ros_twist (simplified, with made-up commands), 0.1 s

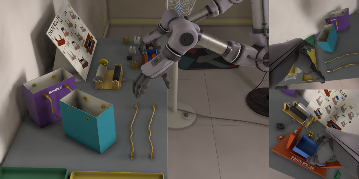R 261 -296 58, 0 1 -100, 96 -28 0, 52, tips 16 13 125, 23 79 125, 5 79 125, -12 43 56, -28 41 51. L 400 320 287, 0 0 -100, -100 0 0, 96, tips 15 12 123, 26 -105 124, 5 -106 125, -16 -106 122, -40 -102 103. Base. Camera 653 1379 1041, -15 -81 -57, -98 20 -3

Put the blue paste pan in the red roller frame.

right_twist: {linear: {x: -0.003, y: -0.013, z: -0.031}, angular: {x: 0.00, y: 0.00, z: 0.00}}
right_gripper: {position: 0.037}
right_thumb: {thumb_x: 0.000, thumb_y: 0.000, thumb_z: 0.000}
right_index: {index_x: 0.000, index_y: 0.000, index_z: 0.000}
right_middle: {middle_x: 0.000, middle_y: 0.000, middle_z: 0.000}
right_ring: {ring_x: 0.000, ring_y: 0.000, ring_z: 0.000}
right_little: {little_x: 0.000, little_y: 0.000, little_z: 0.000}
left_twist: {linear: {x: 0.000, y: 0.000, z: 0.000}, angular: {x: 0.00, y: 0.00, z: 0.00}}
left_gripper: {position: 0.096}
left_thumb: {thumb_x: 0.000, thumb_y: 0.000, thumb_z: 0.000}
left_index: {index_x: 0.000, index_y: 0.000, index_z: 0.000}
left_middle: {middle_x: 0.000, middle_y: 0.000, middle_z: 0.000}
left_ring: {ring_x: 0.000, ring_y: 0.000, ring_z: 0.000}
left_little: {little_x: 0.000, little_y: 0.000, little_z: 0.000}
cmd_vel: {linear: {x: 0.000, y: 0.000}, angular: {z: 0.00}}
